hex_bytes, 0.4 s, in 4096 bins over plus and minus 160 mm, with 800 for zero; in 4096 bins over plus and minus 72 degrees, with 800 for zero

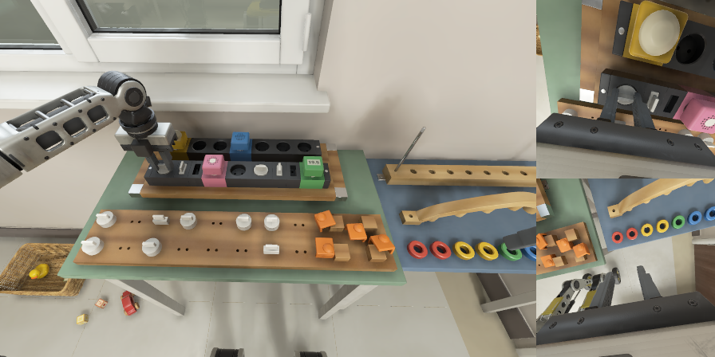R 398 333 141, 1 98 17, 100 0 -3, 40. L -270 445 397, 0 100 1, 100 0 -2, 25. Base. Head 2 52. Camera 539, 0 78 62, 100 0 0

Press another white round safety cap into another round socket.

800800800800800800A2F8097FE7F3800800800AF5800800800800800
